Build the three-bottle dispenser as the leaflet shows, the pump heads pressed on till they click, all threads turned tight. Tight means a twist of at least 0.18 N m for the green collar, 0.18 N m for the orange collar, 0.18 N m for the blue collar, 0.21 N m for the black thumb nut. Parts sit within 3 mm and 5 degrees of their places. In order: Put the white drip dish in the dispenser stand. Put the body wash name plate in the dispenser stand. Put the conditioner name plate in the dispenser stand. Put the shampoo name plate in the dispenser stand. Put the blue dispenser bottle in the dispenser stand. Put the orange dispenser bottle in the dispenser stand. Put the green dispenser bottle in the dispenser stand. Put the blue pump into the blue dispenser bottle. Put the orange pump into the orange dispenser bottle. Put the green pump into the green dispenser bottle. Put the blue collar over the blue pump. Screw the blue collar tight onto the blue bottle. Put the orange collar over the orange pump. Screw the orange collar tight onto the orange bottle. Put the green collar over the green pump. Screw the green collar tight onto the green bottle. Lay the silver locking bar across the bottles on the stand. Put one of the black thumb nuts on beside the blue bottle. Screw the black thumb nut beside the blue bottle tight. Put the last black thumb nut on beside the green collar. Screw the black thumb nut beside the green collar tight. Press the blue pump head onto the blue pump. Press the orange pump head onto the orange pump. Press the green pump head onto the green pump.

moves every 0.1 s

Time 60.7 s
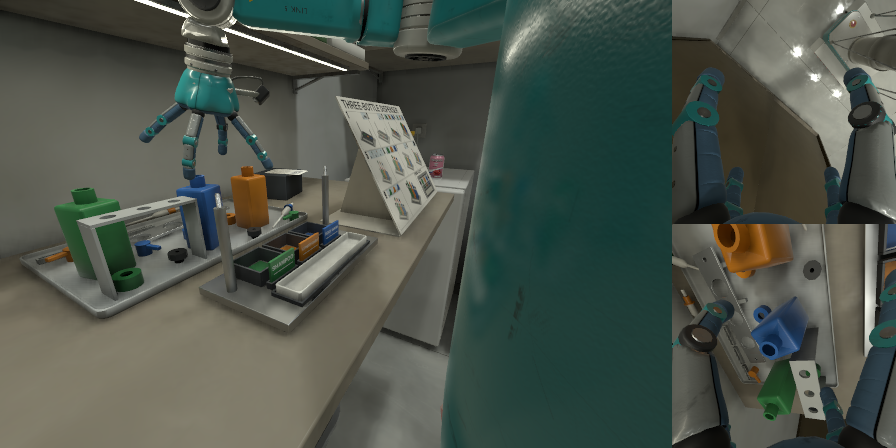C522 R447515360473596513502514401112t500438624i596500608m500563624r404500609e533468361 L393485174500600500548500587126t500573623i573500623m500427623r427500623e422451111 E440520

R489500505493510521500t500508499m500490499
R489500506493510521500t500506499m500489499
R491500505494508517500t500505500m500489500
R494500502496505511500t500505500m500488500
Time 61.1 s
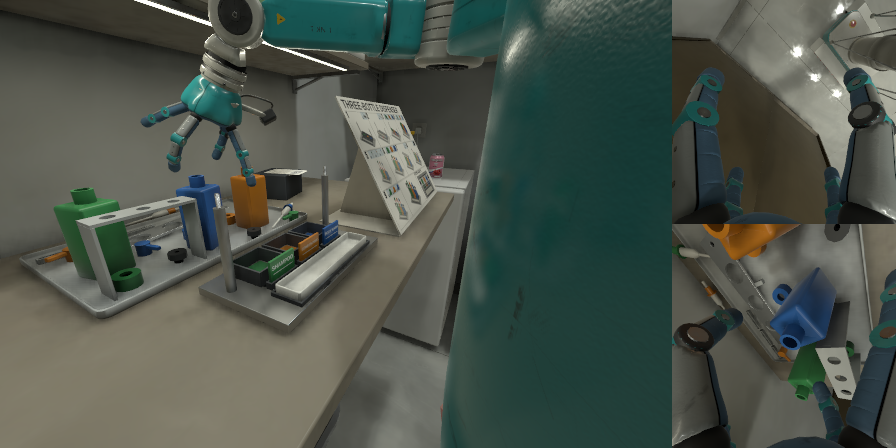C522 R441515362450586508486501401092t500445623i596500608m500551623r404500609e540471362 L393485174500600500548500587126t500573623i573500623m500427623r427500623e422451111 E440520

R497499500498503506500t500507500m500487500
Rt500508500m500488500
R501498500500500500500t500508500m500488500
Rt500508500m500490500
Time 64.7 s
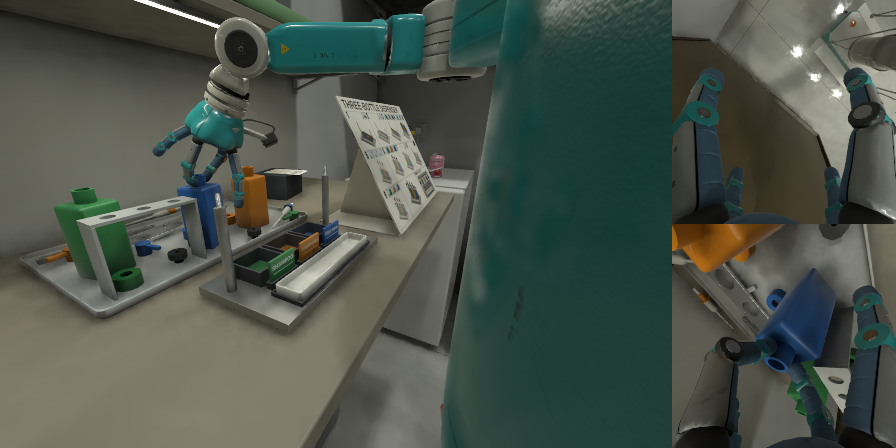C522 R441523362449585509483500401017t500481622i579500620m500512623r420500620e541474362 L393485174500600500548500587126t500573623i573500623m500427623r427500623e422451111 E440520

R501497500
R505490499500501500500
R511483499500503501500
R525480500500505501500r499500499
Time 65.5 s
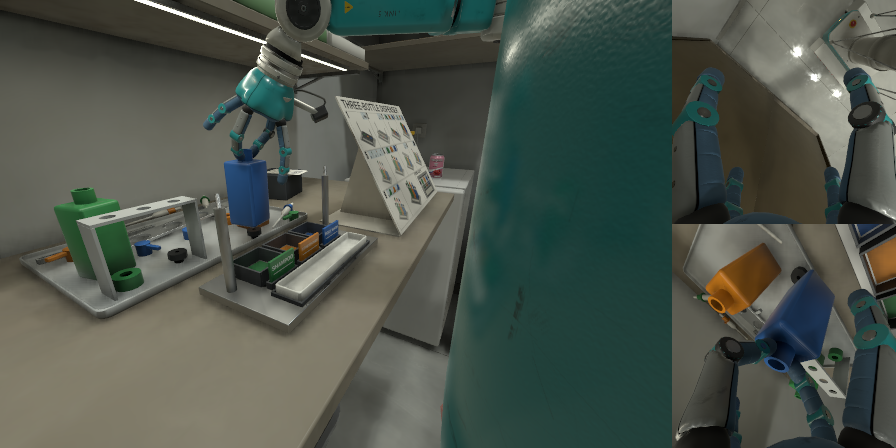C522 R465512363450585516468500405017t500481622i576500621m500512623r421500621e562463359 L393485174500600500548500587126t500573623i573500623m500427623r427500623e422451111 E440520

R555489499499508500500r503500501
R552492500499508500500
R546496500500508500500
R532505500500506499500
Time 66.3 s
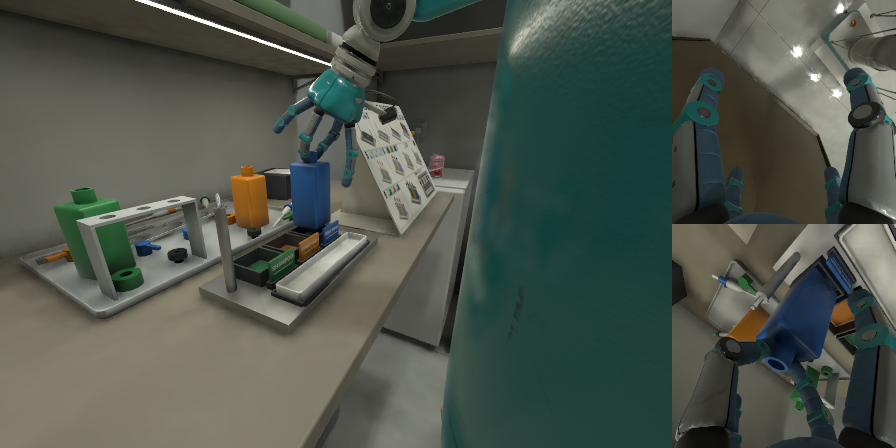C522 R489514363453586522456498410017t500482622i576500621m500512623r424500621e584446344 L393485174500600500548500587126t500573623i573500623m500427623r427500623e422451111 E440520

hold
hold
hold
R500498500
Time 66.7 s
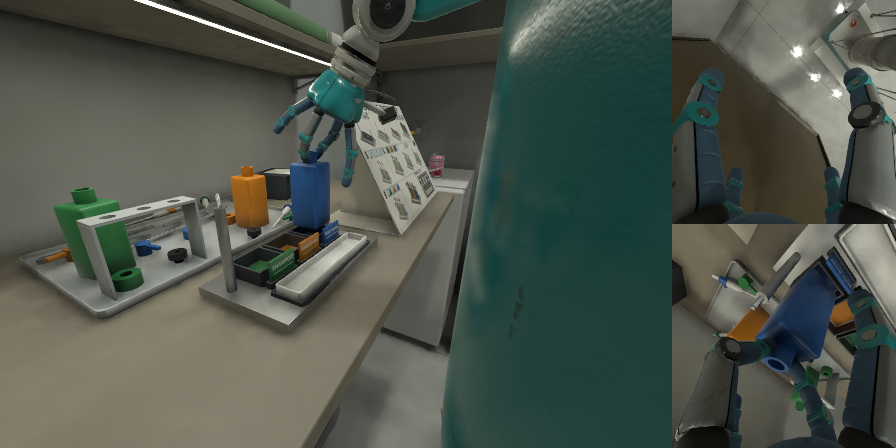C522 R489514364453586522456499410017t500482622i576500621m500512623r424500621e583447344 L393485174500600500548500587126t500573623i573500623m500427623r427500623e422451111 E440520

hold
R500499500
R500499500
hold
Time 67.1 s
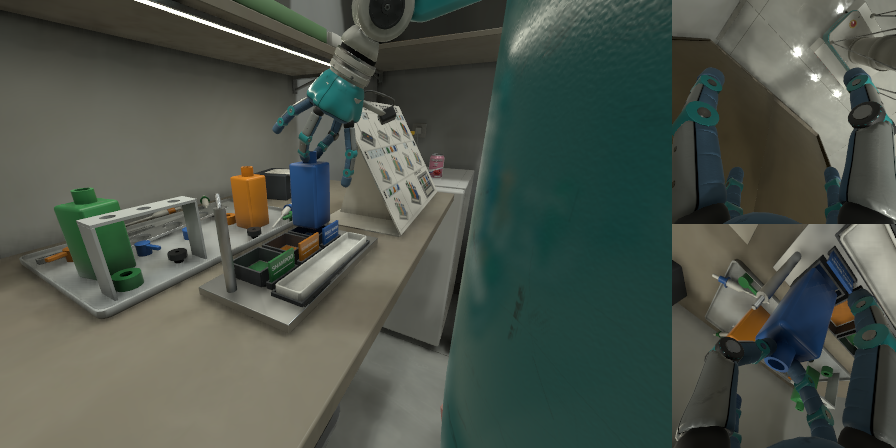C522 R489514364453586522456499410017t500482622i576500621m500512623r424500621e583447345 L393485174500600500548500587126t500573623i573500623m500427623r427500623e422451111 E440520

hold
R500499499501501501500
R500500498
R500501497501502500500
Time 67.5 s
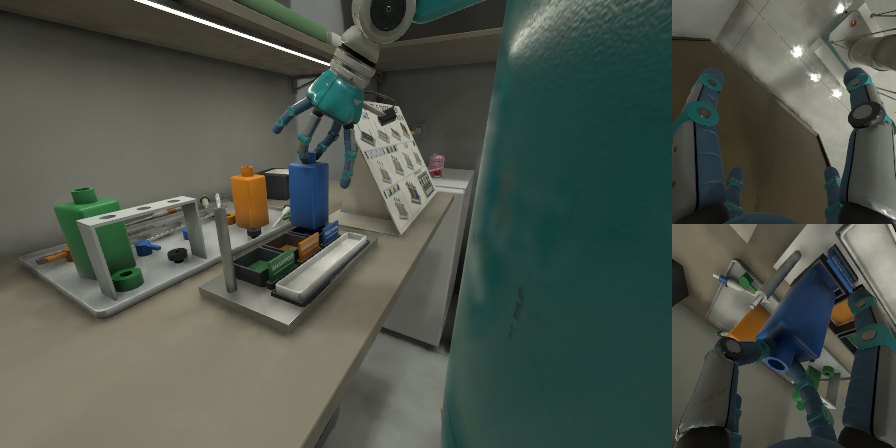C522 R489514363453585523455499411017t500482622i576500621m500512623r424500621e583447344 L393485174500600500548500587126t500573623i573500623m500427623r427500623e422451111 E440520

R499501497
R499501497501501500500
R500503498
R501504499
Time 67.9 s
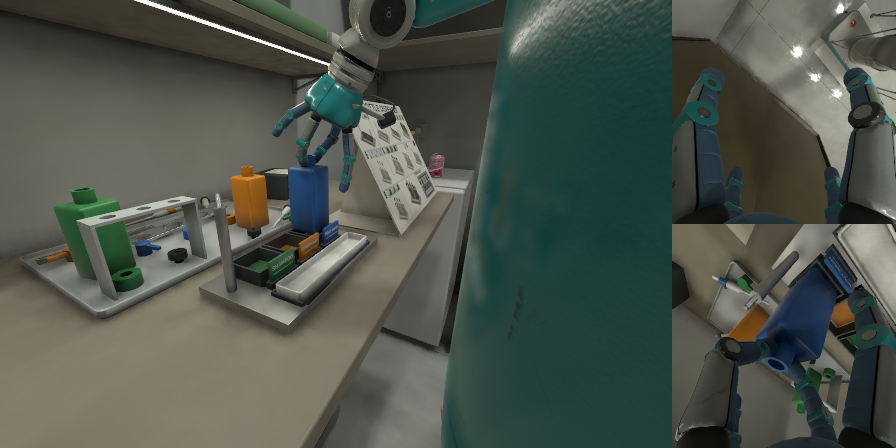C522 R488515362453585525453500412017t500482622i576500621m500512623r424500621e583447345 L393485174500600500548500587126t500573623i573500623m500427623r427500623e422451111 E440520

R501504500
R500504500
R500504499
R501504500
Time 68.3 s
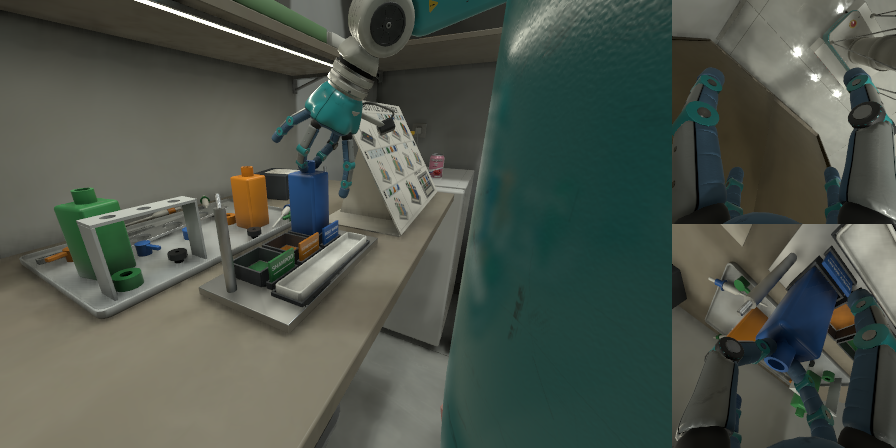C522 R488518362453585525453500412017t500482622i576500621m500512623r424500621e582448346 L393485174500600500548500587126t500573623i573500623m500427623r427500623e422451111 E440520

R501504500
R501504500
R500504500
R500504499
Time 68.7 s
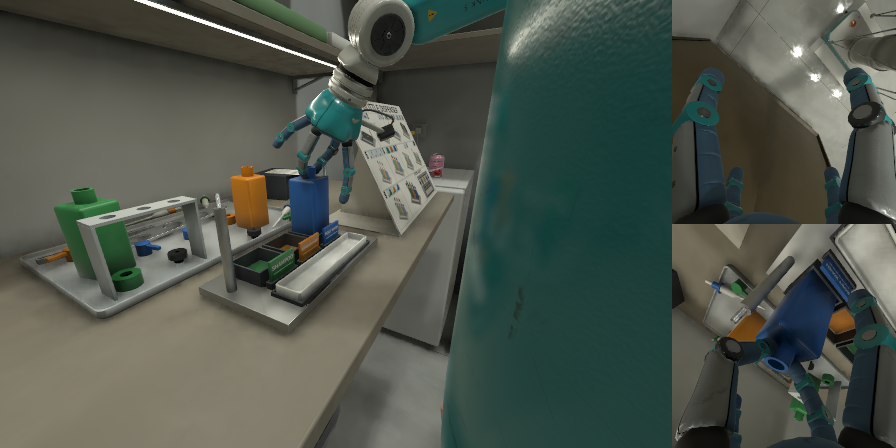C522 R488520362453585525453500412017t500482622i576500621m500512623r424500621e582449346 L393485174500600500548500587126t500573623i573500623m500427623r427500623e422451111 E440520

R501504500
R501502500
R500500500
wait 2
Rt500510495m500486492
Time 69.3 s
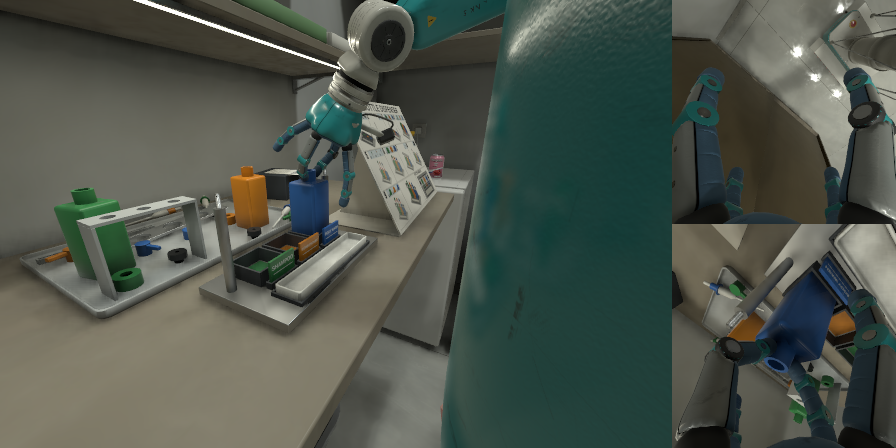C522 R488521362453585525453500412018t500481623i576500621m500512623r424500621e581449347 L393485174500600500548500587126t500573623i573500623m500427623r427500623e422451111 E440520

Rt500501500m500499500
Rt500499500m500501500
Rt500497500m500502500
Rt500497499m500503499
Rt500493500i505500498m500510500r495500498
Rt500487500i510500495m500518500r488500493
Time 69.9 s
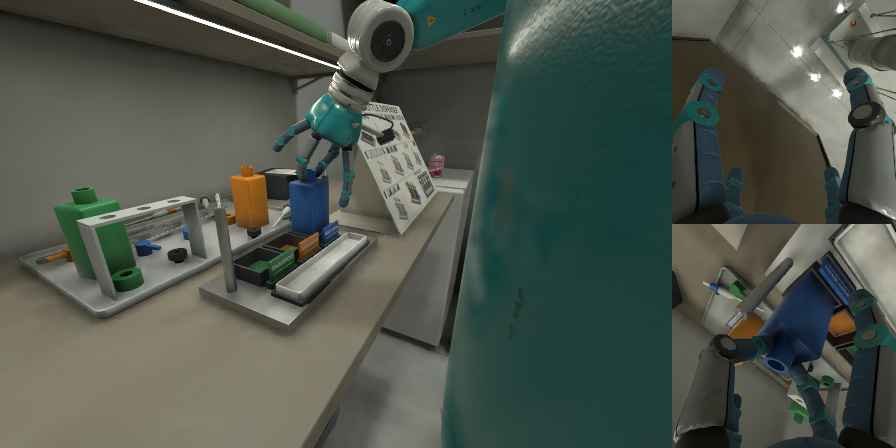C522 R488521362453585525453500412026t500477622i576500621m500516623r423500621e581449347 L393485174500600500548500587126t500573623i573500623m500427623r427500623e422451111 E440520

Rt500491500i515500492m500515500r486500492
Rt500496500i513500491m500510500r488500492
Ri511500492r491500493
Ri505500496r494500495
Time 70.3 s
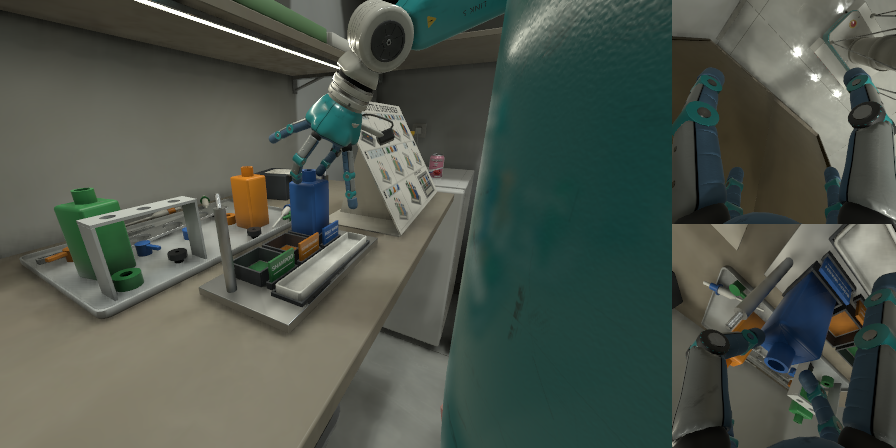C522 R488521362453585525453500412049t500468623i591500613m500531623r409500613e581449347 L393485174500600500548500587126t500573623i573500623m500427623r427500623e422451111 E440520

Rr495500496
R501495500i503500497
R502486502i503500498
R497478509500500499500
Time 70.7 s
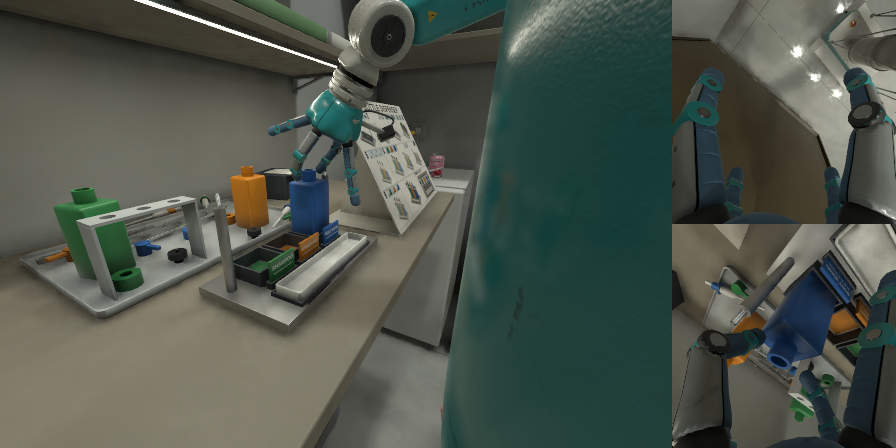C522 R488519363453585525453500412049t500469623i594500611m500531623r404500609e582448346 L393485174500600500548500587126t500573623i573500623m500427623r427500623e422451111 E440520

R487477521500499498500
R476481530500498498500
R467487534501498499500
R462491533e464525524
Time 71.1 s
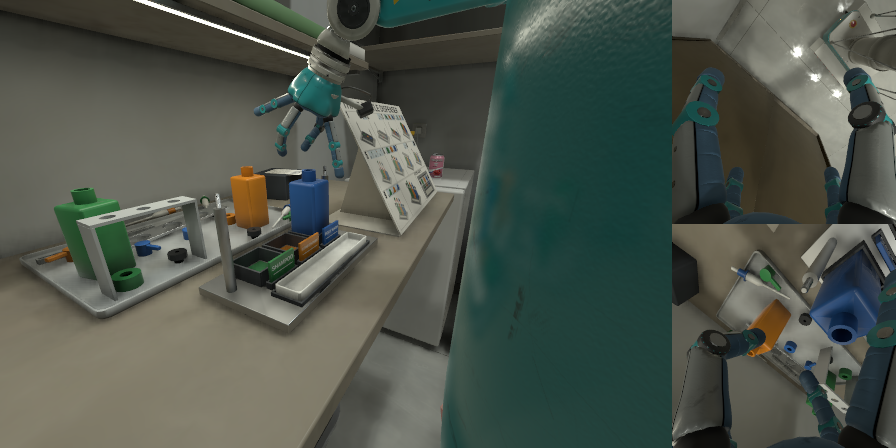C522 R479511374455586524455502411049t500469623i596500609m500531623r404500609e574455352 L393485174500600500548500587126t500573623i573500623m500427623r427500623e422451111 E440520

R459494530500501500500e459524522
R457498525500503501500e457522518
R459504520500505502500e458523514
R466507514500505502500e465518509
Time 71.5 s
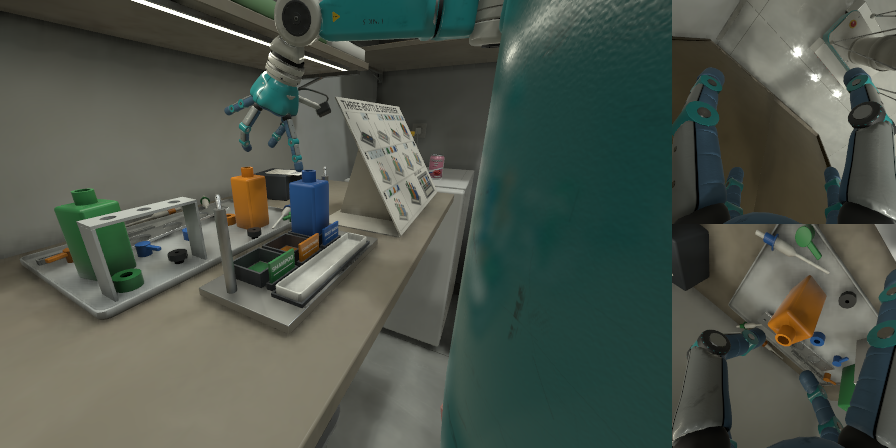C522 R460511385455586525452501412049t500469623i596500609m500531623r404500609e556466360 L393486174500600500548500587126t500573623i573500623m500427623r427500623e422451111 E440520

R480512508500504502500
R491511503
R498505501500501501500
hold
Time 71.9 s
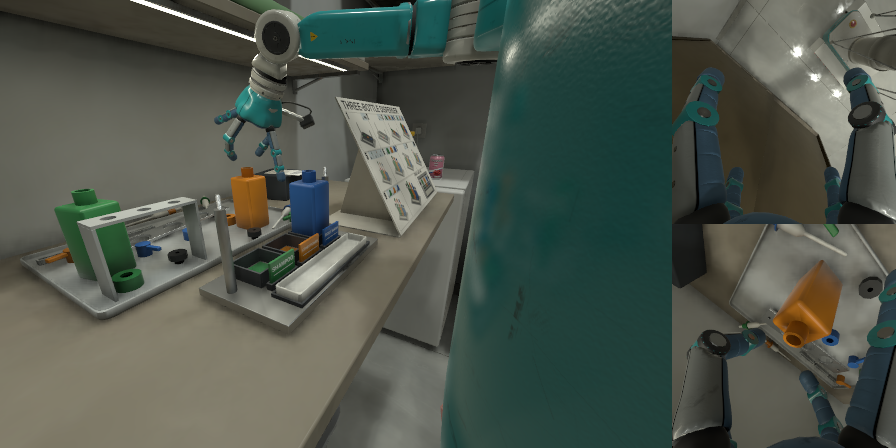C522 R454516387454585527449500414049t500469623i596500609m500531623r404500609e550469361 L393486174500600500548500587126t500573623i573500623m500427623r427500623e422451111 E440520

hold
hold
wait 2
R502498499
hold
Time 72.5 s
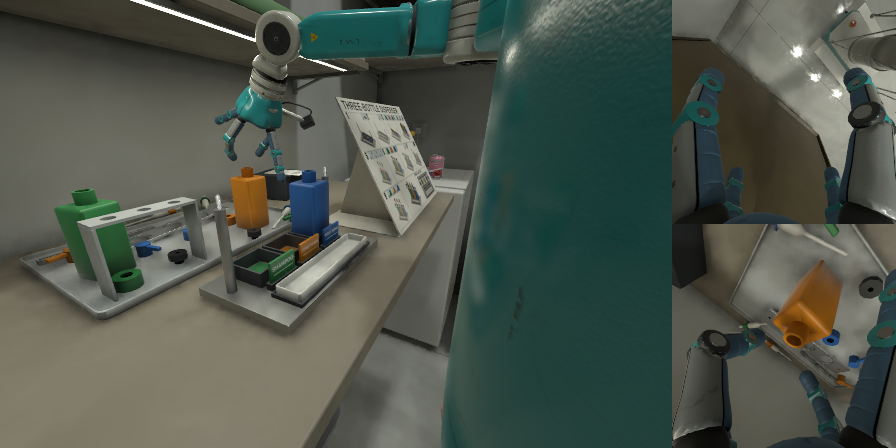C522 R454515387454585527449500414049t500469623i596500609m500531623r404500609e550469361 L393486174500600500548500587126t500573623i573500623m500427623r427500623e422451111 E440520

hold
hold
R500506499500497499500t500504500m500495500
R499512499500494499500
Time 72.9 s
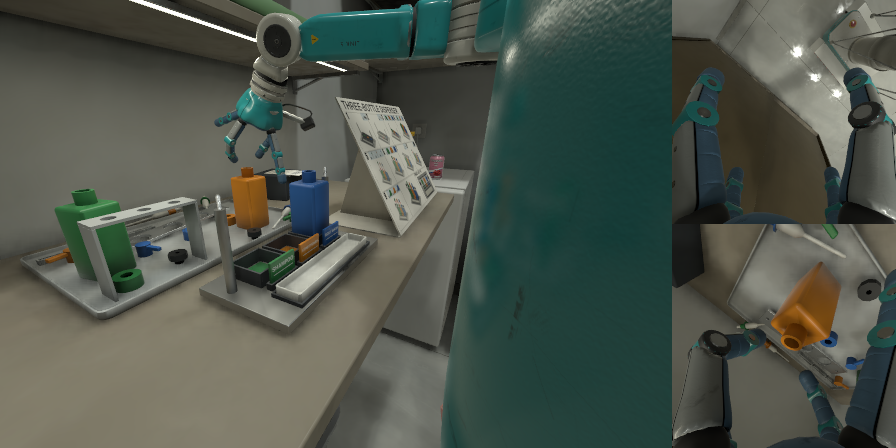C522 R454517387454585525452500413046t500470623i596500609m500529623r404500609e550469361 L393486174500600500548500587126t500573623i573500623m500427623r427500623e422451111 E440520

R499515499500495500500t500504500
R500513500t500504500m500495500
R501509500t500504500m500495500
R501506500t500504500
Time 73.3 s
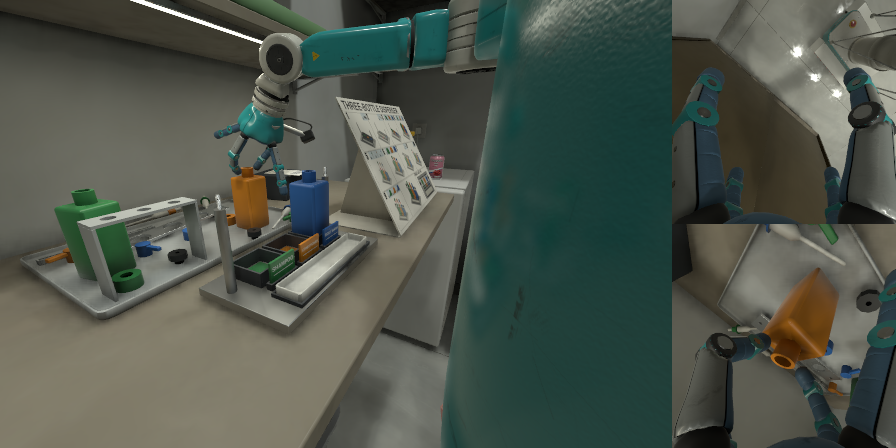C522 R454523387453585524454500411035t500475623i596500609m500524623r404500609e550472361 L393486174500600500548500587126t500573623i573500623m500427623r427500623e422451111 E440520

Rt500504500m500495500
Rt500504500m500495500
Rt500504500m500495500
Rt500504500m500495500
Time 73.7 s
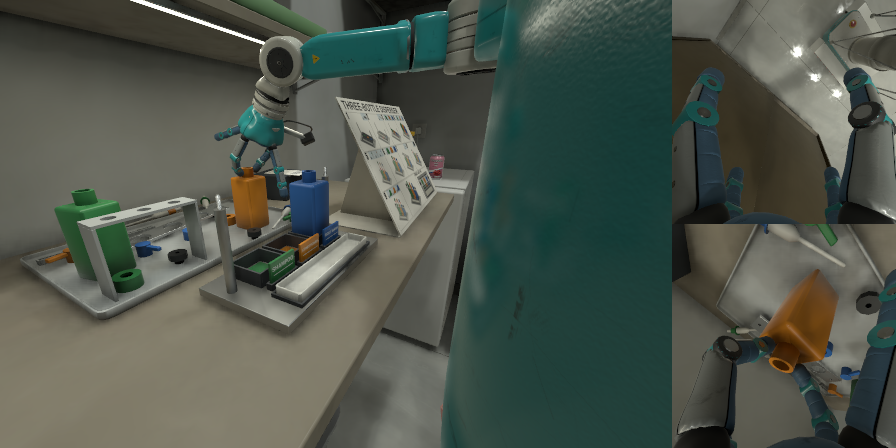C522 R454523387453585524454500411025t500480623i596500609m500519623r404500609e550472361 L393486174500600500548500587126t500573623i573500623m500427623r427500623e422451111 E440520

Rt500504500m500495500
Rt500504500m500495500
Rt500501500m500499499
Rt500506497i498500501m500490495r501500501
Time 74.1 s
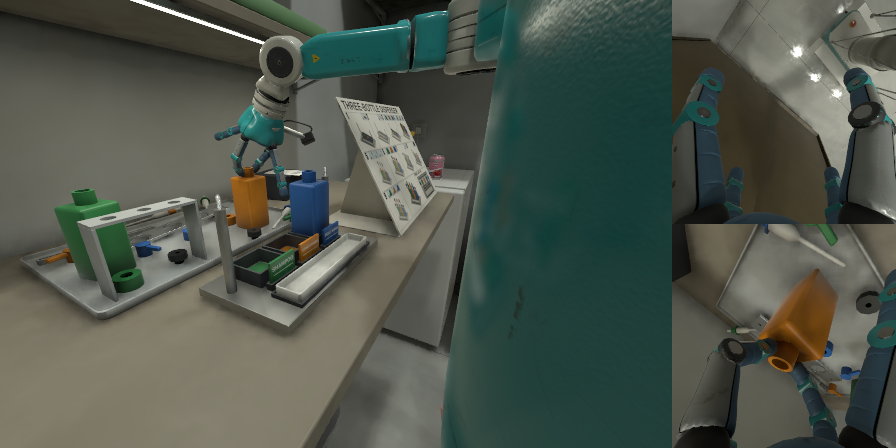C522 R454523387453585524454500411021t500482623i596500609m500517624r404500609e550472361 L393486174500600500548500587126t500573623i573500623m500427623r427500623e422451111 E440520

Rt500512493i495500504m500480488r504500503
Rt500517490i495500504m500475484r505500504
R501498499i495500504m500476485r505500504
R501491496i495500504r505500504
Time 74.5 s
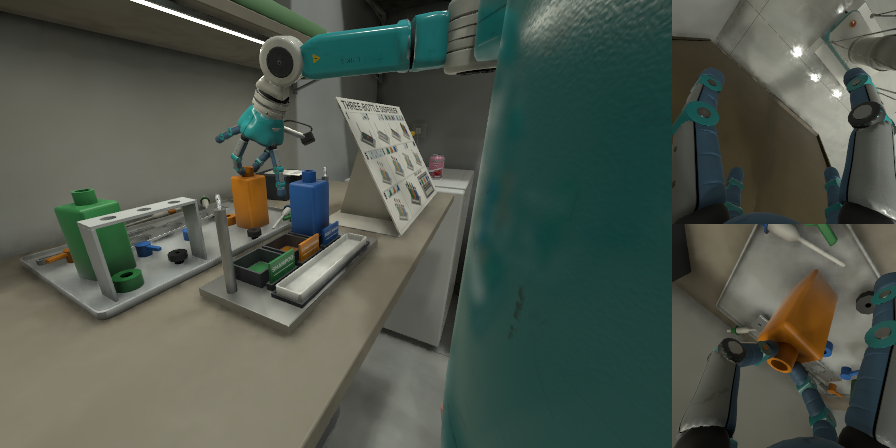C522 R454523387453585524454500411017t500484622i591500613m500514622r409500613e550472361 L393486174500600500548500587126t500573623i573500623m500427623r427500623e422451111 E440520

R503483493499500500500i495500504m500477486r505500504
R507477483498500500500i494500504r506500504
R511476473497500500500i494500504r506500504
R515477466497501501500i494500503r506500504
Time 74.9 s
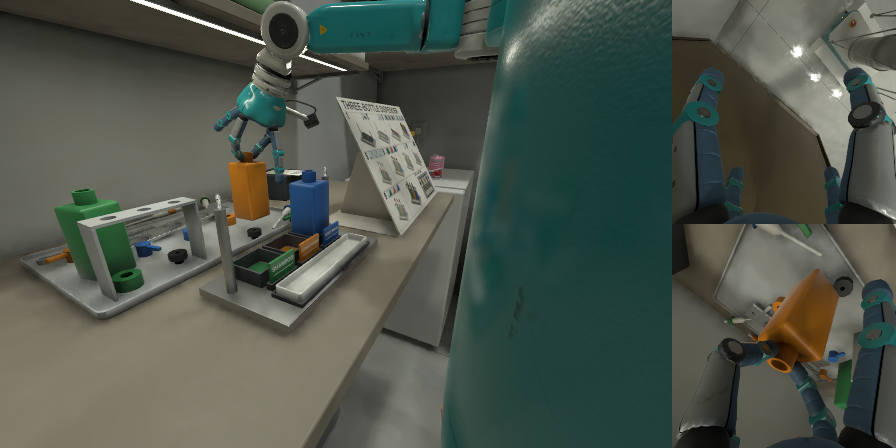C522 R457514378453586521454497411017t500484622i584500617m500514622r415500617e554468361 L393486174500600500548500587126t500573623i573500623m500427623r427500623e422451111 E440520

R518481462497501501500i494500503r506500503
R521486460498500501500i494500503r505500503
R523491460498500501500i495500503
R527494461499500501500i496500502r504500502
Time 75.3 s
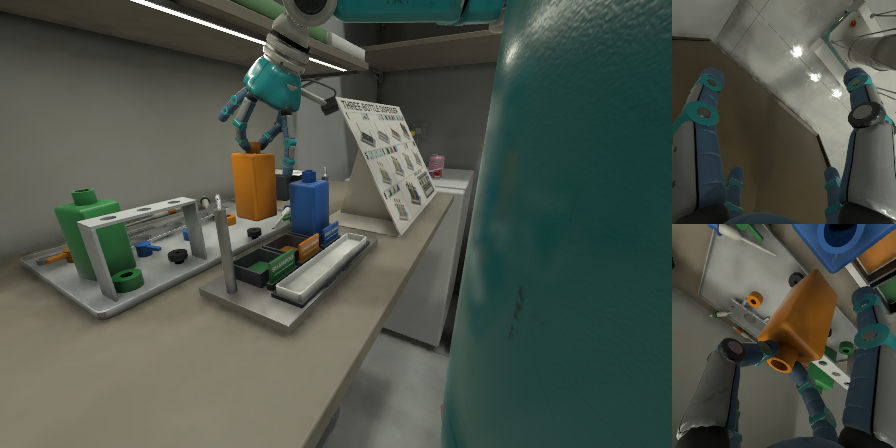C522 R467509361452586519453494412017t500484622i578500621m500514622r420500620e564461358 L393486174500600500548500587126t500573623i573500623m500427623r427500623e422451111 E440520

R529496464501499501500r502500501
R530500469502499499500
R528505476503499498500
R519510485
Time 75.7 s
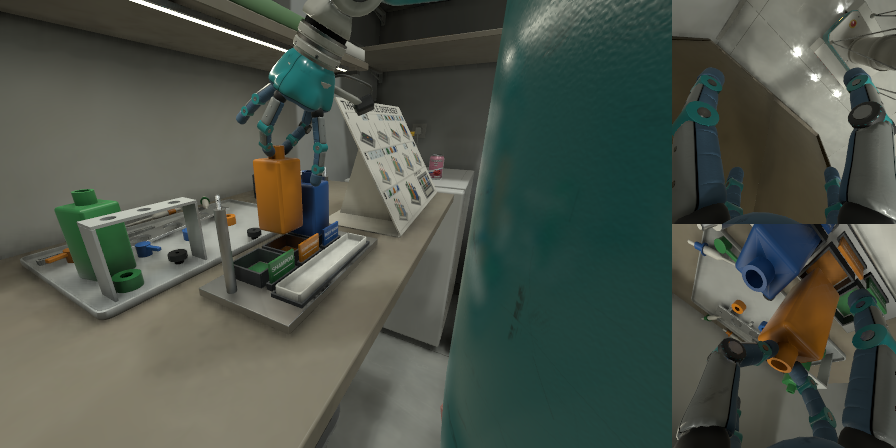C522 R480511350453585522454498411017t500484622i576500622m500514622r422500621e575454352 L393486174500600500548500587126t500573623i573500623m500427623r427500623e422451111 E440520

R510512493501500499500
R503508498
hold
hold
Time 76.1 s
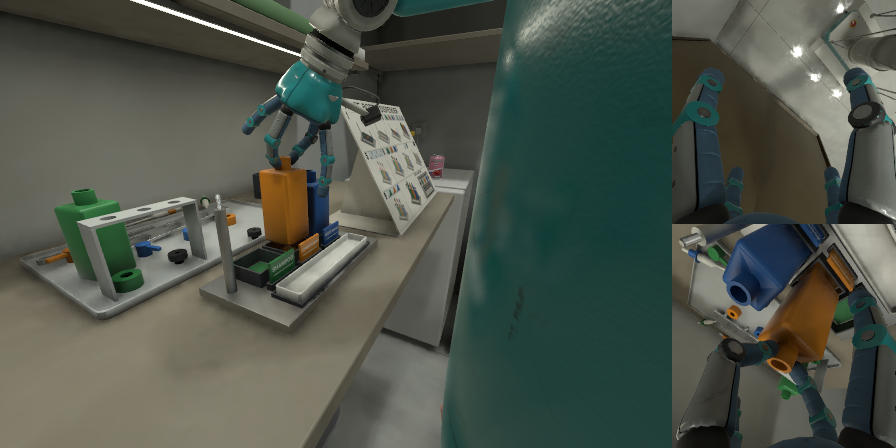C522 R481514349453585522454498411017t500484622i576500622m500514622r422500621e576453351 L393486174500600500548500587126t500573623i573500623m500427623r427500623e422451111 E440520

hold
R501499499
R501501499502499500500
R501503499502499501500
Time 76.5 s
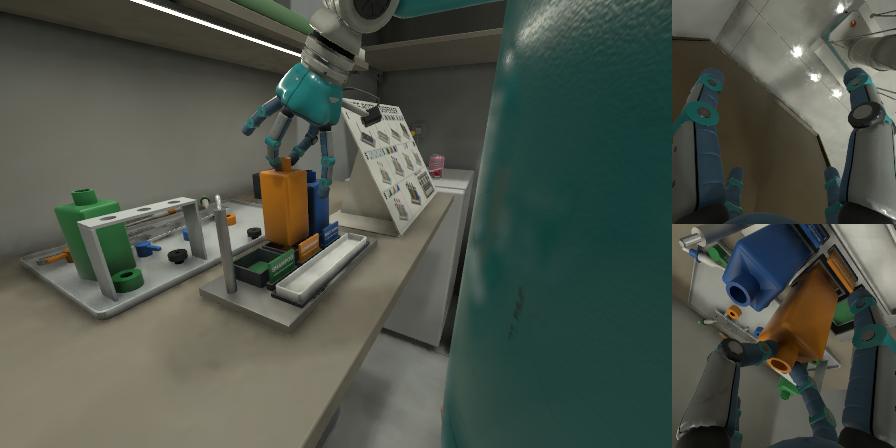C522 R481514349453585523455500411017t500484622i576500622m500514622r422500621e576453351 L393486174500600500548500587126t500573623i573500623m500427623r427500623e422451111 E440520

R501504499
R501504499
R500504499
R500504500
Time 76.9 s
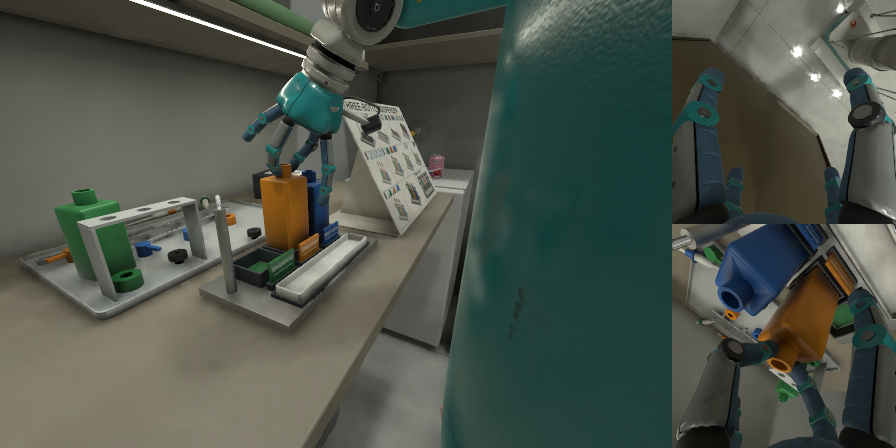C522 R481517348452585523455499411017t500484622i576500622m500514622r422500621e576454352 L393486174500600500548500587126t500573623i573500623m500427623r427500623e422451111 E440520

R501504500
R501504500
R500504500
R500504500
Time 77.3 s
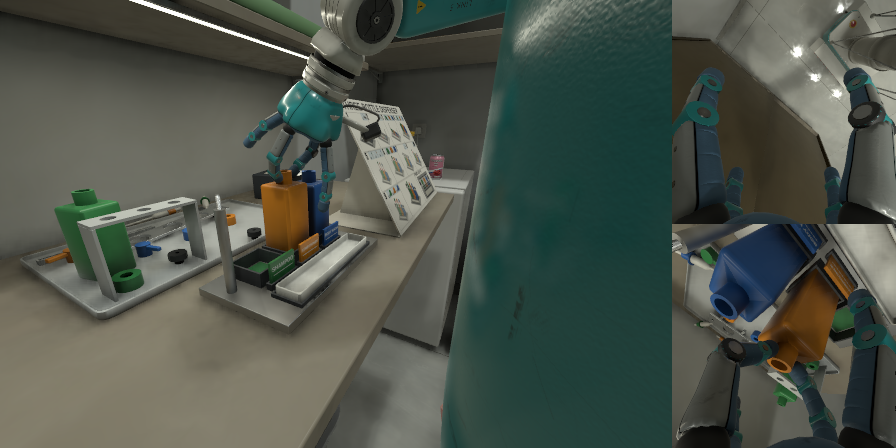C522 R481519348452585523455499411017t500484622i576500622m500514622r422500621e575455352 L393486174500600500548500587126t500573623i573500623m500427623r427500623e422451111 E440520

R500504500
R501504499
R501504500
R501503500
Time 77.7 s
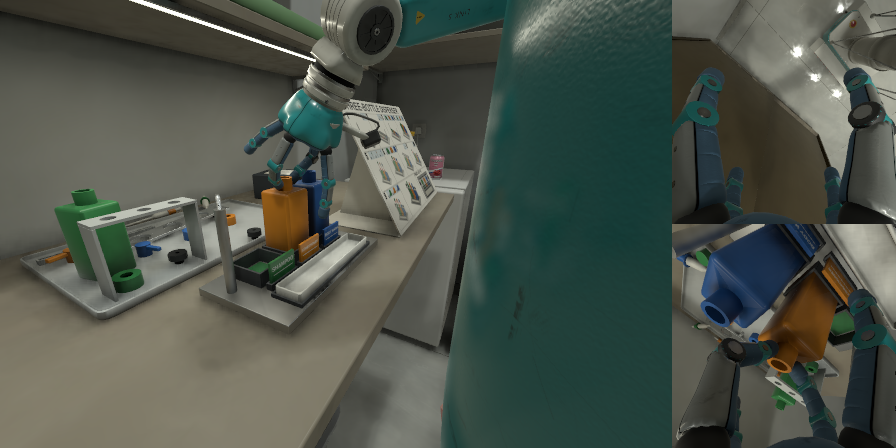C522 R481521348452585523455499411017t500484622i576500622m500514622r422500621e575456353 L393486174500600500548500587126t500573623i573500623m500427623r427500623e422451111 E440520

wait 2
Rt500508496m500488494
Rt500499500m500499500
Rt500498500m500501500
Rt500497500m500502500
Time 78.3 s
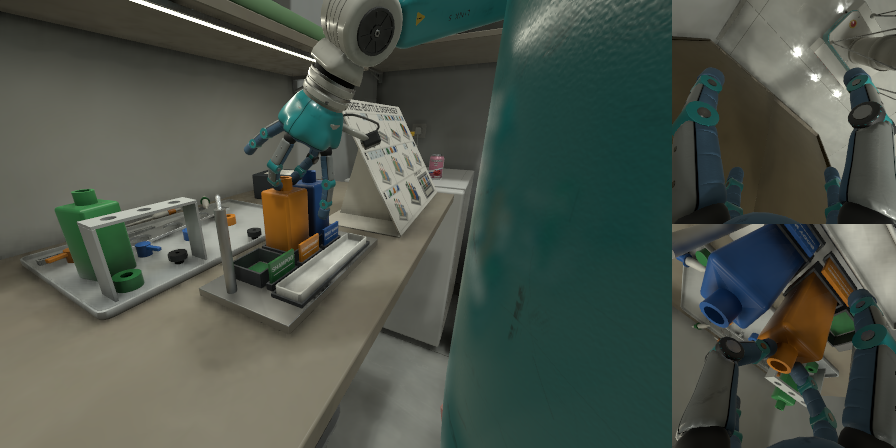C522 R481521348452585523455499411021t500482622i576500622m500516623r422500621e575456353 L393486174500600500548500587126t500573623i573500623m500427623r427500623e422451111 E440520

Rt500497500m500503500
Rt500492500i506500497m500510500r495500497
Rt500489501i511500494m500514501r489500493
Ri512500493r486500491
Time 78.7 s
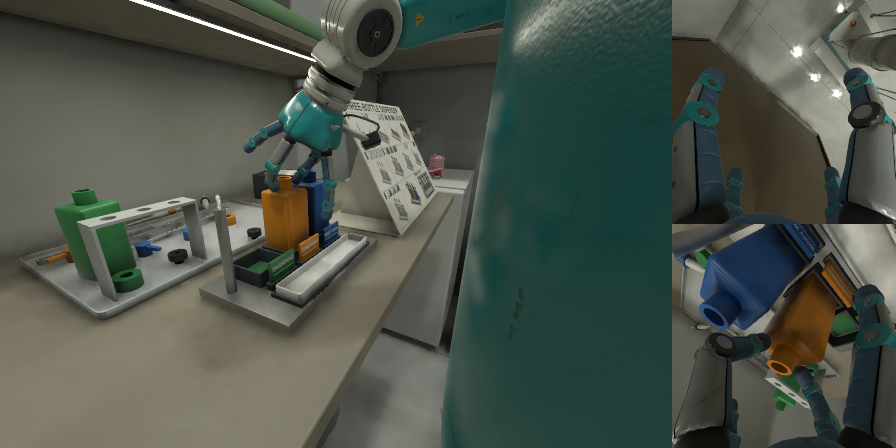C522 R481522348452585523455499411040t500473623i582500618m500526623r416500617e575456353 L393486174500600500548500587126t500573623i573500623m500427623r427500623e422451111 E440520

Ri511500493
Ri509500494r491500493
Rt500499500i507500495
Rt500499500i506500495
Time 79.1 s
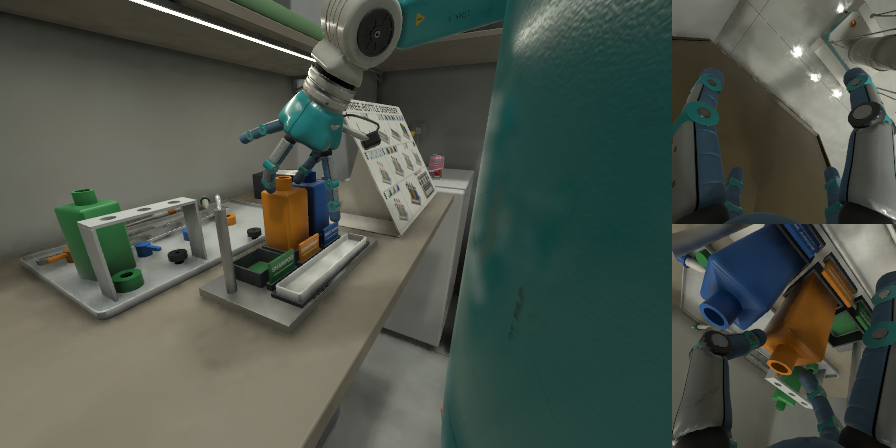C522 R481522348452585523455499411048t500470623i593500611m500531623r405500610e575456353 L393486174500600500548500587126t500573623i573500623m500427623r427500623e422451111 E440520

Rr498500498
hold
R500494499501499499500
R500485499501498499500
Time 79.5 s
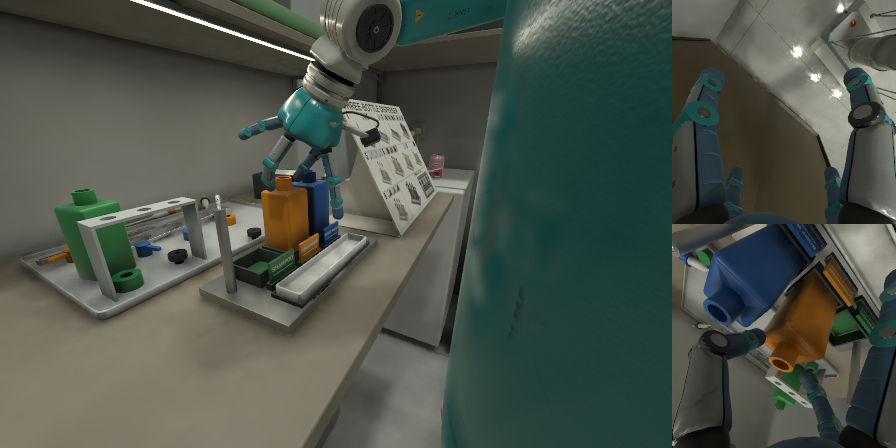C522 R481520348453585524456500410048t500469623i596500609m500531623r404500609e575456353 L393486174500600500548500587126t500573623i573500623m500427623r427500623e422451111 E440520

R495480498504493495500
R488483498509485489500
R478488496512478484500e463518519
R471491495514475482500
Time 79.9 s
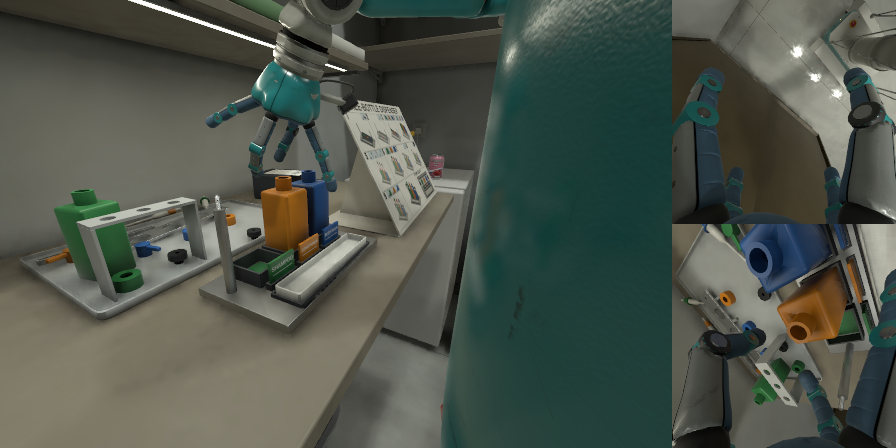C522 R474514347461589526481520404049t500469623i596500608m500531623r404500609e566459357 L393486174500600500548500587126t500573623i573500623m500427623r427500623e422451111 E440520

R466493493516473481500
R464495492516472481500
R463496492516473481500
R462496493516473481500
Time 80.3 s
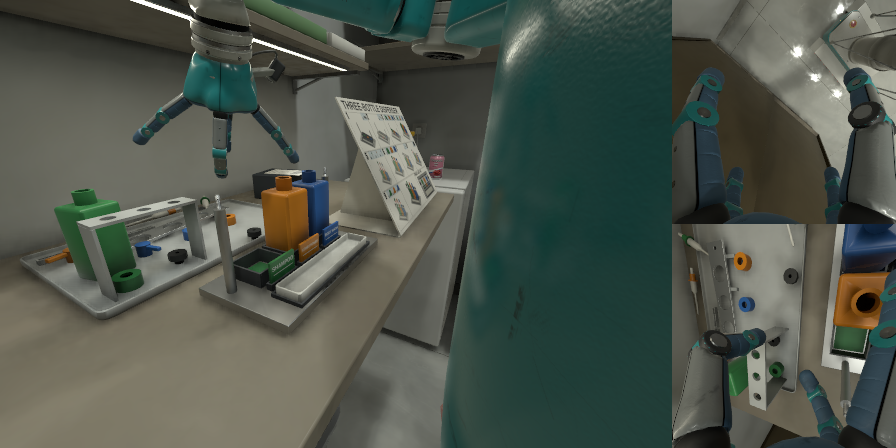C522 R459512344474590535529542414049t500469623i596500608m500531623r404500609e540467361 L393486174500600500548500587126t500573623i573500623m500427623r427500623e422451111 E440520

R461497492516473481500
R461497492516473481500e445496488
R462497492516473481500
R461497492516473481500
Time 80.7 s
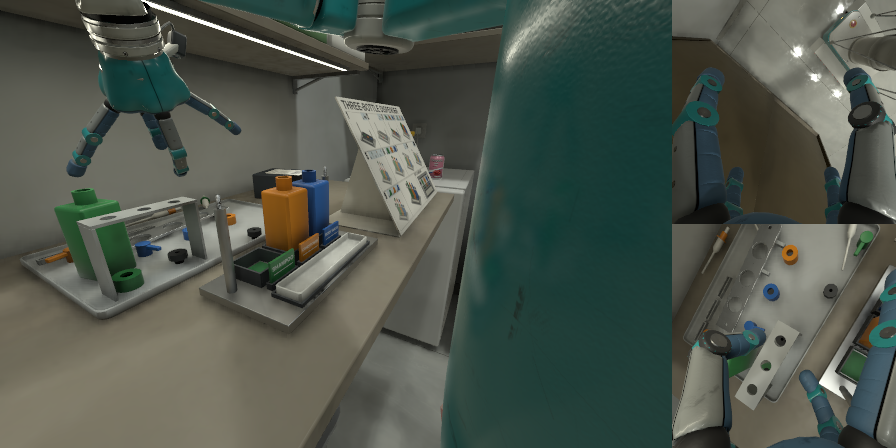C522 R442511341482586548571545446049t500469623i596500608m500531623r404500609e515466356 L393486174500600500548500587126t500573623i573500623m500427623r427500623e422451111 E440520

R462498492515473481500
R462499492515472481500
R463499492515472481500
R465500493514473480500
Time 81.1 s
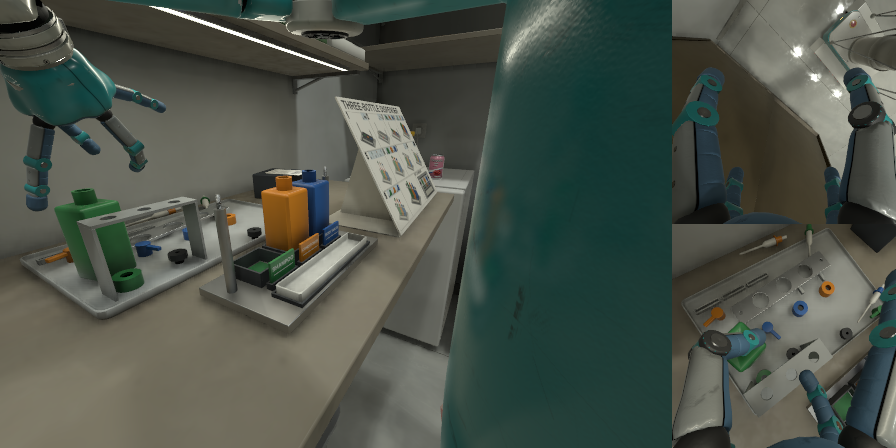C522 R425511337483578561595528490049t500469623i596500608m500531623r404500609e497464346 L393486174500600500548500587126t500573623i573500623m500427623r427500623e422451111 E440520

R469501494514474480500
R474504496512476482500
R482507497509481485500
R491509498506487490500
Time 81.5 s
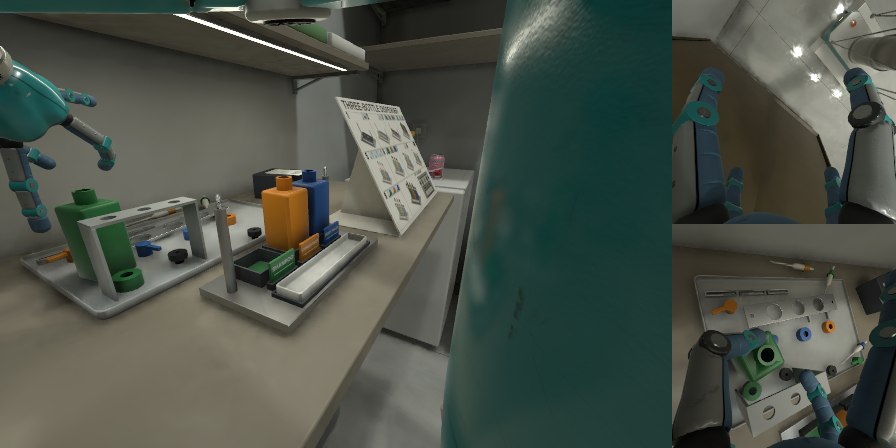C522 R415514336481571568597503524049t500469623i596500608m500531623r404500609e488464337 L393486174500600500548500587126t500573623i573500623m500427623r427500623e422451111 E440520

R497508499503493495500
R500504500
hold
hold
hold
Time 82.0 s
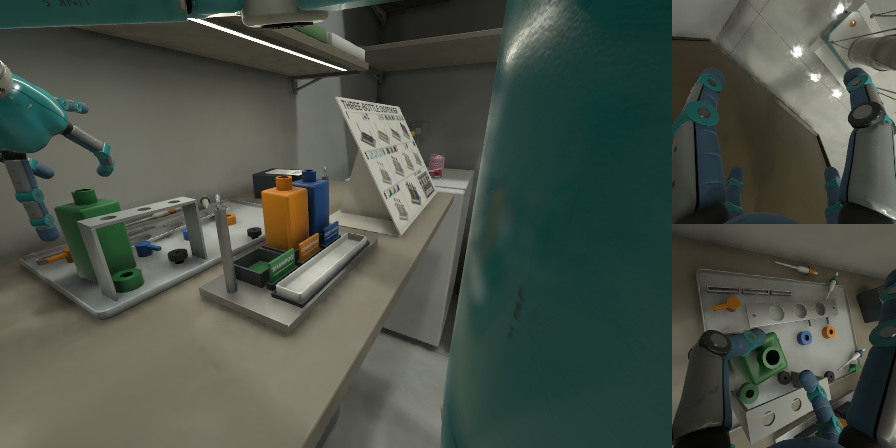C522 R414516336481570568596500528049t500469623i596500608m500531623r404500609e487465336 L393486174500600500548500587126t500573623i573500623m500427623r427500623e422451111 E440520

R501505500t500505500m500494500
R500512501
R500514500501501501500t500505500m500494500
R500512500t500505500m500494500
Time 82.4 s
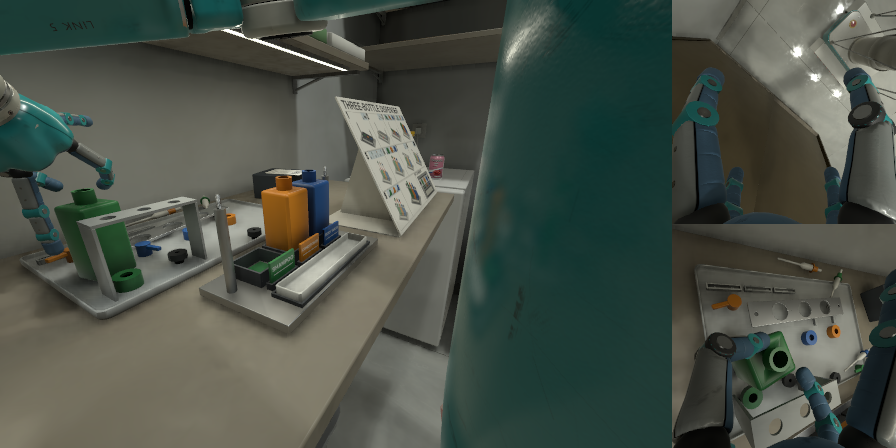C522 R414521336481570569596500527038t500474623i596500608m500525624r404500609e486467336 L393486174500600500548500587126t500573623i573500623m500427623r427500623e422451111 E440520

R501509500500500500500t500505500m500494500
R501506500t500505500m500494500
Rt500505500m500494499
Rt500505500m500494499
